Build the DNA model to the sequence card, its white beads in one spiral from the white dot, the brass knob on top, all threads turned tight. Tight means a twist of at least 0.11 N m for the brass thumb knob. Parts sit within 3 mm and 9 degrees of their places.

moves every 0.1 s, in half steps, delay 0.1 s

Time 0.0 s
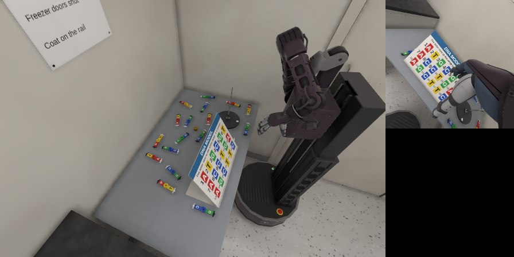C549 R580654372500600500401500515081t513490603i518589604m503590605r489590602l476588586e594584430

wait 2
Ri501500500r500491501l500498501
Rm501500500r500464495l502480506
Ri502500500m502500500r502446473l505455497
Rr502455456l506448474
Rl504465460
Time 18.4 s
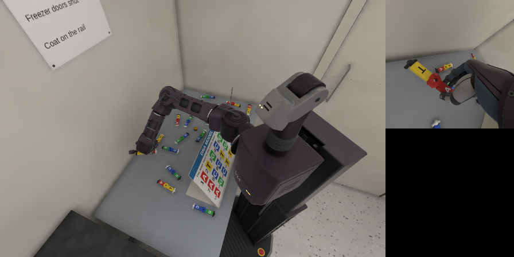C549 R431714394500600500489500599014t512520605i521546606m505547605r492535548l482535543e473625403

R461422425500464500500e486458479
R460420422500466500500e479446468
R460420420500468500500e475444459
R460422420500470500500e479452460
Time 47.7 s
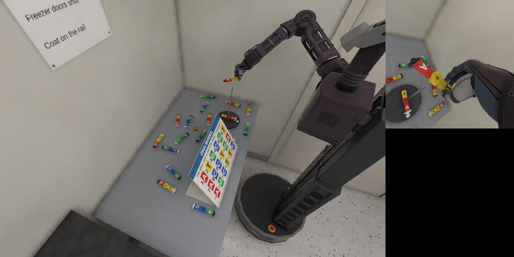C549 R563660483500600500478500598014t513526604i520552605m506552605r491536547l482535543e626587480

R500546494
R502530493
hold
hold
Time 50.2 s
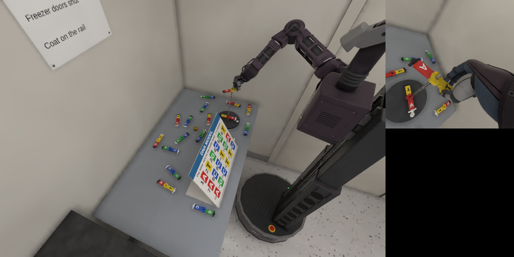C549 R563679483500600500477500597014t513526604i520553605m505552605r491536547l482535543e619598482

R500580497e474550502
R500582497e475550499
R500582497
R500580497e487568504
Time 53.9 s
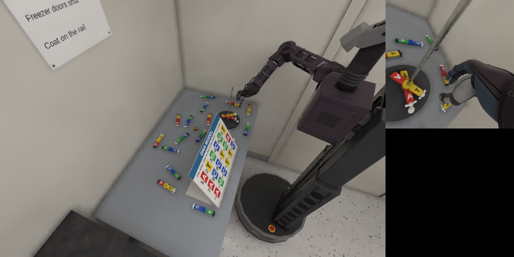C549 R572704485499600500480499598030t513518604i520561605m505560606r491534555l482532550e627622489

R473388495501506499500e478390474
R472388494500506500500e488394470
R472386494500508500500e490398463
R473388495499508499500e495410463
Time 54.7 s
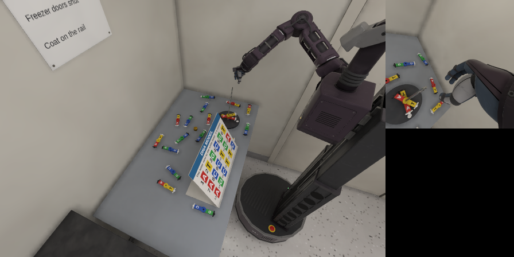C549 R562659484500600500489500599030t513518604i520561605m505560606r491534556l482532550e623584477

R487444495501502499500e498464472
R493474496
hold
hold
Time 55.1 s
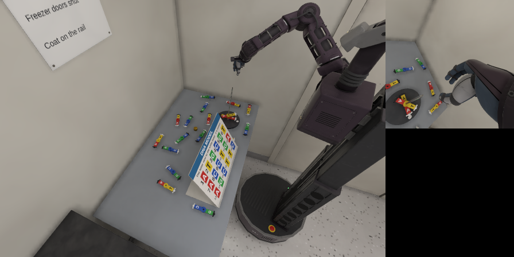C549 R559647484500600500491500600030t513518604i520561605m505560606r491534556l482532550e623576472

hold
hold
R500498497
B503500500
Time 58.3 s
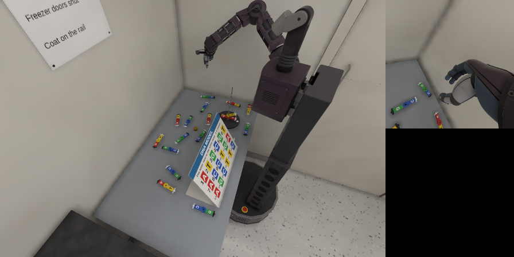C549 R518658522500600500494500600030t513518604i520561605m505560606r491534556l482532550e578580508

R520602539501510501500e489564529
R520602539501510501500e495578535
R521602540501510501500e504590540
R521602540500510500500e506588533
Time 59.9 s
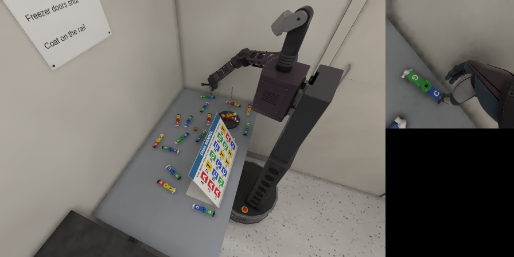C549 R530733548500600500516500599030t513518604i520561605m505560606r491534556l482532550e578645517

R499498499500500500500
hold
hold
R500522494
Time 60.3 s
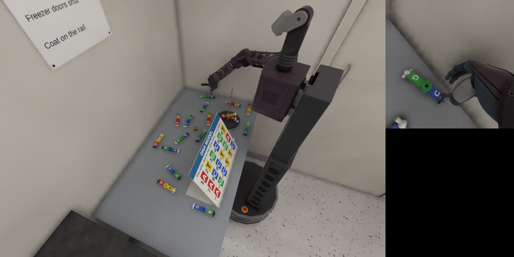C549 R530733548500600500516500599030t513518604i520561605m505560606r491534556l482532550e578645517

R500544492
R500552494
R499544496
R500534497
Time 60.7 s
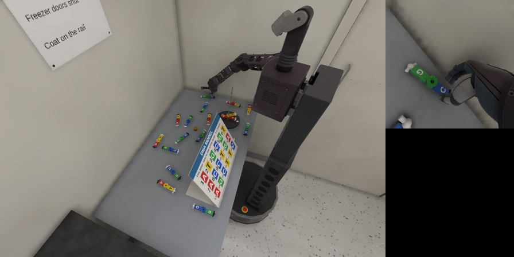C549 R530742548500600500516500599030t513518604i520561605m505560606r491534556l482532550e575652512

R501524499
R500512497
hold
hold
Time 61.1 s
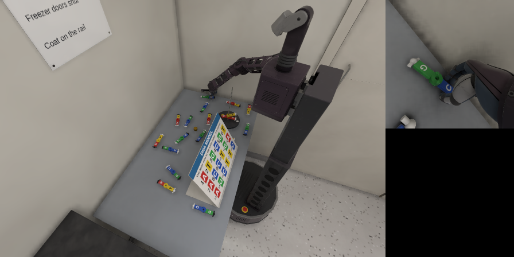C549 R530745548500600500516500599030t513518604i520561605m505560606r491534556l482532550e574655510

hold
Rt500505500i499495500m500494500
hold
Ri500495500m500494500
Rt499504500i500495500m500494500
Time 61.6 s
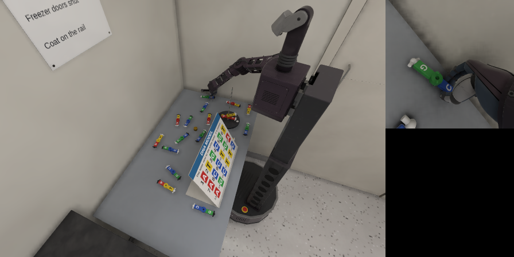C549 R530745548500600500516500599022t513522604i520557605m505555606r491534556l482532550e574655510

Rt499504500i500495500m500494500
Ri500495500m500494499
Rt500499500i500494500m500499499
Rt500505499i500498499m500496498
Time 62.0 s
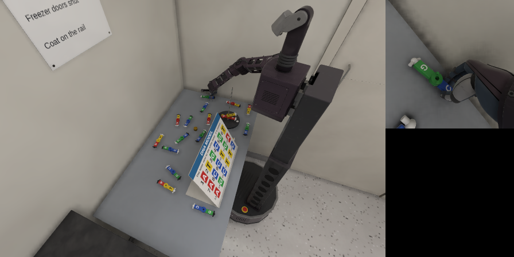C549 R530745548500600500516500599017t513523605i520552606m505551606r491534556l482532550e574655510

Rt501513496i499496498m500494497r500500498l501501499
Rt502521493i499494497m499491496l501500498
Rt502522493i498492497m499490496r500500497
R501496499t502520493l501500498
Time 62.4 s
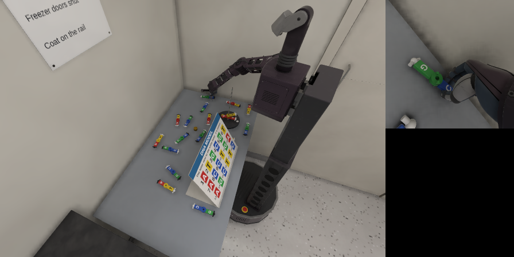C549 R530745548500600500516500599014t513525604i520552605m505551605r491534554l482533549e574655510

R501482499i498491497r500500498l501500498
R501460499r500500498
R492434491500494500500r500500498l500500498e514446533
R478414482500484500500e514430536
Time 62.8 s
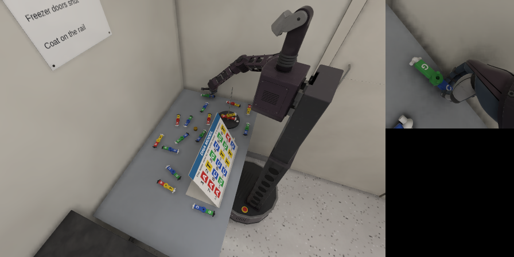C549 R530740548500600500515500599014t513525604i519552605m505551606r492533552l483533546e576653512

R466412472500472500500m500489495r500500498l500500498e509430530
R456422465500462500500
R453438462499460499500t501519493r500501498l500501498
R449448460499458499500
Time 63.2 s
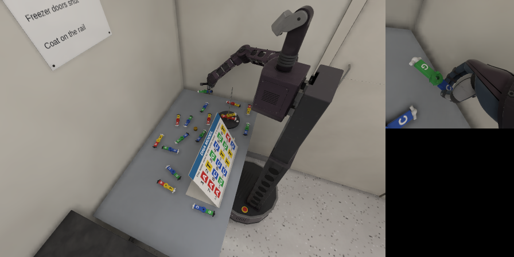C549 R523724542500600501495499600014t513525604i519552605m506551606r492533550l482533544e578640518

R450454462500458500500
R450456462500458500500
R450456459500458500500r500501499l500501499
R450456459500460500500e490466498
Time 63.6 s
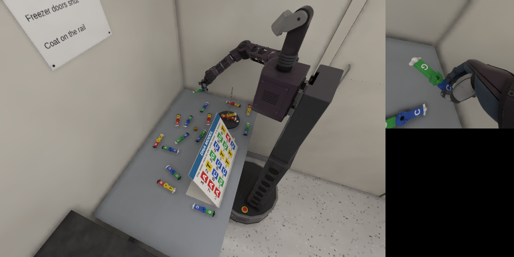C549 R513715535500600500467500594014t513525604i519552605m506551606r492534549l482534543e576633519

R452454460499458501500e487464498
R450454462500458500500
R452456460500458500500r500501499
R452456460500460500500
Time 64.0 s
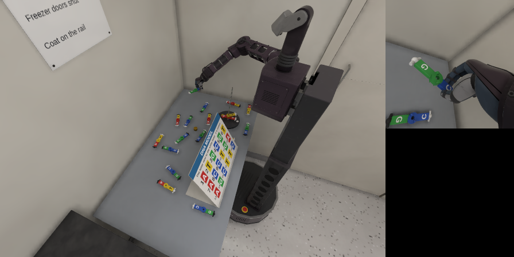C549 R503707528500600501441500581014t513525604i519552605m506551606r492535548l482535543e574627519

R452456460499458501500
R456456462499458501500
R464456462500458500500
R470460462500460500500e490464493
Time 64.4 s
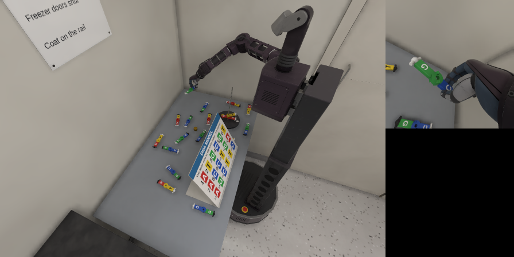C549 R494698520500600500421500561014t513525604i519552605m506551606r492536547l482535542e571622517

R476460462500460500500
R483462464500460500500
R490464463500458500500
R497466465499458501500e514484506
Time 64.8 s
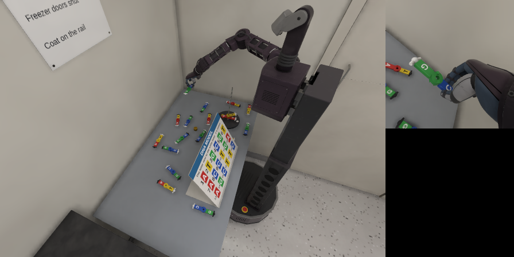C549 R489691513500600501407500536014t513525604i519552605m506551606r492536547l482535542e569616516

R503466465499458501500e517490509
R507466466500458500500e517492509
R508466465500458500500e514486506
R508468465500460500500
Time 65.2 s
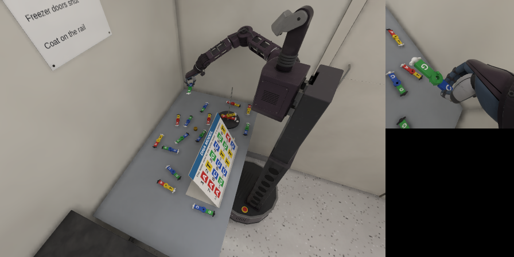C549 R490684507500600501400500508014t513525604i519552605m506551606r492536547l482535542e572613518

R508468465500458500500
R511468465500458500500
R510470466499458499500
R510468466499458499500
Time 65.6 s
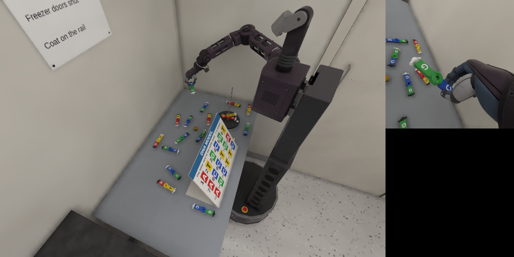C549 R491678500500600501402500479014t513525604i519552605m506551606r492536547l482535542e575611519

R510468466500458500500
R511468465500458500500
R511470465500458500500
R508468465500458500500
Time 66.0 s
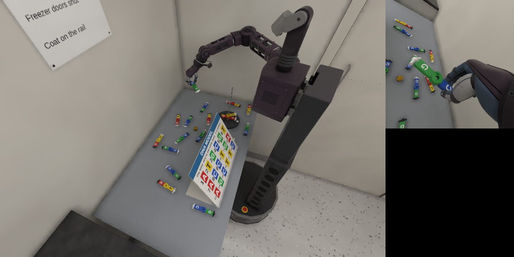C549 R493672494500600500412500452014t513525604i519552605m506551606r492536547l482535542e576613520

R507468466500458500500
R510470466500458500500e489498494
R511470465500458500500
R512468466500460500500
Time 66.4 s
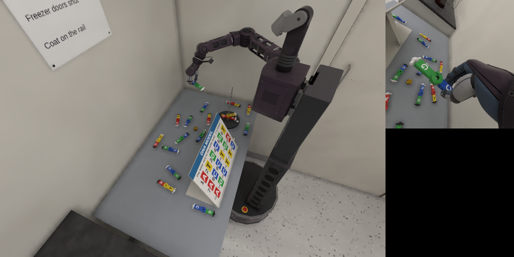C549 R495666488500600500430500429014t513525604i519552605m506551606r492536547l482535542e574615519

R517472468500460497500t500519493i500491497
R519474471501458499500
R525478474500458500500
R530482477500458500500e493490496
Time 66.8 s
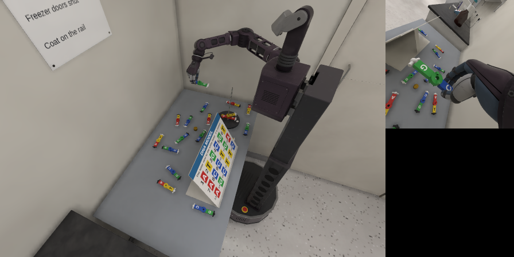C549 R498660482500600501453500412014t512525604i521551605m506551606r492536547l482535542e571614517

R537486479499460499500e501486499
R543488482500458500500
R550492486500460500500
R556494489501458499500e515494508
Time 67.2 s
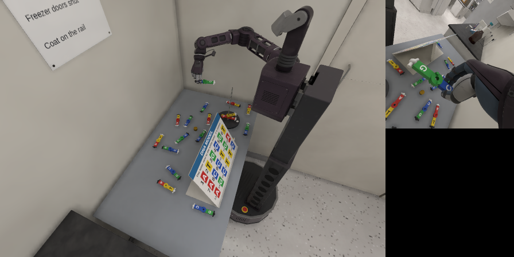C549 R506658479499600500480500402014t512525604i521551605m506551606r492536547l482535542e572613517

R558496489500458497500e515476505
R560498491500460497500e517466503
R561500492500460500500e518472505
R561498492500458500500t502519493i498493497m498489495e520470503
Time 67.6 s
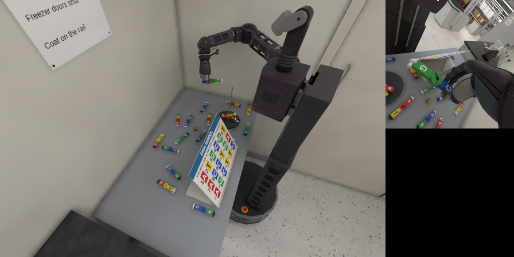C549 R519657477500600500512500401014t512525604i521551605m506551606r492536547l482535542e576608519

R561498492500458500500e517466501
R561500492500458497500e517460498
R563500491500458497500e516460496
R563498491501458499500e513460493
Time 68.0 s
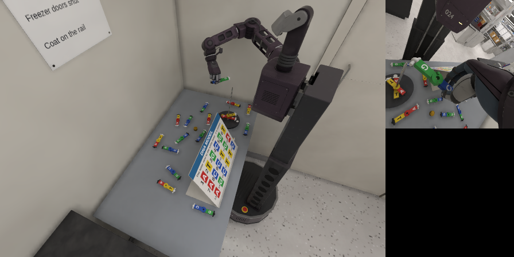C549 R530657476500600500536500407014t512525604i520552605m504551606r492536547l482535542e579603519

R548498493500468500500e511468495
R526500495500484500500e504484496
hold
hold
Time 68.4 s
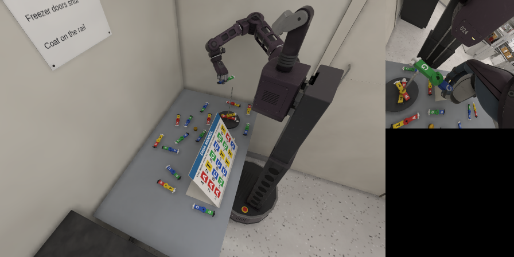C549 R538657475499600500553500415014t512525604i520552605m504551606r492536547l482535542e581597518

R499498499500500497500
R500498497
hold
hold
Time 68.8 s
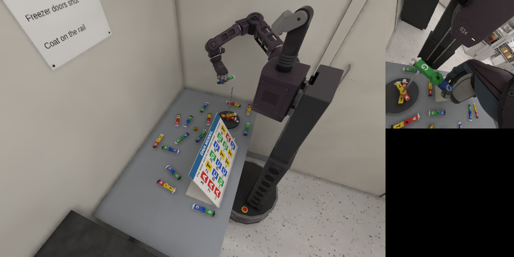C549 R538657476501600500553500415014t512525604i520552605m504551606r492536547l482535542e581597518

R500500497501500501500
R513500496501492501500
R536502494500476500500e510484499
R555508492500464500500t503519494i499491497e511480498
R563518491500458500500e511484498
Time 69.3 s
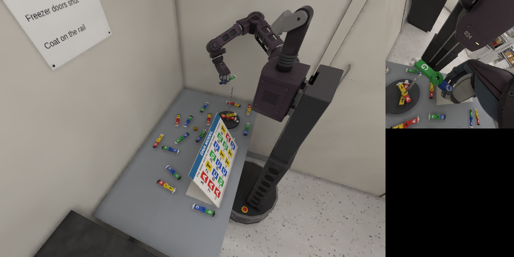C549 R542658475500600500561500421014t512525604i520552605m504551606r492536547l482535542e582596518

R550532492500466500500e502490496
R528548495500480500500e490502495
R509546497e484512498
R501528499
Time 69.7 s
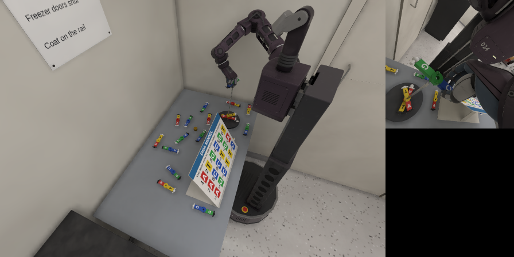C549 R551665474500600500575500434014t513525604i521552605m504551606r492536547l482535542e582593517

hold
hold
hold
R500502497501492499500
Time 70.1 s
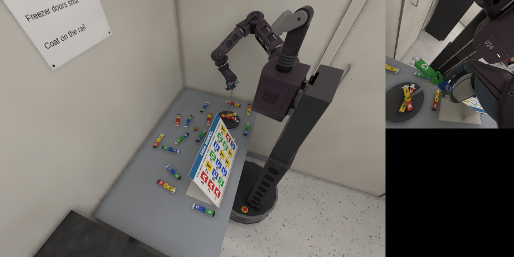C549 R551667474500600500576500434014t513525604i521552605m504551606r492536547l482535542e581595517

R500508500501486499500
R500512500500488500500t501519493
R501512499
R500512497
